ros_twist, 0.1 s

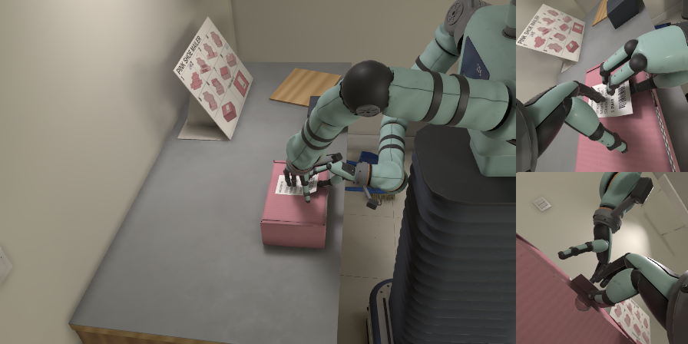R 435 24 110, 86 -5 -51, 51 -3 86, 17, tips 13 23 105, 17 53 106, 3 53 105. L 471 56 103, -6 12 -99, -50 86 14, 77, tips 13 10 103, 19 -76 107, 7 -83 106. Base. Camera 419 962 937, 13 -75 -64, -99 -10 -8

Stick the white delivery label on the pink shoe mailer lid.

right_twist: {linear: {x: -0.067, y: 0.006, z: 0.005}, angular: {x: 0.00, y: 0.00, z: 0.00}}
right_gripper: {position: 0.013}
right_thumb: {thumb_x: 0.000, thumb_y: 0.000, thumb_z: 0.000}
right_index: {index_x: 0.000, index_y: 0.000, index_z: 0.000}
right_middle: {middle_x: 0.000, middle_y: 0.000, middle_z: 0.000}
left_twist: {linear: {x: 0.000, y: 0.000, z: 0.000}, angular: {x: 0.00, y: 0.00, z: 0.00}}
left_gripper: {position: 0.080}
left_thumb: {thumb_x: 0.000, thumb_y: 0.000, thumb_z: 0.000}
left_index: {index_x: 0.000, index_y: 0.000, index_z: 0.000}
left_middle: {middle_x: 0.008, middle_y: -0.023, middle_z: 0.000}
cmd_vel: {linear: {x: 0.000, y: 0.000}, angular: {z: 0.00}}
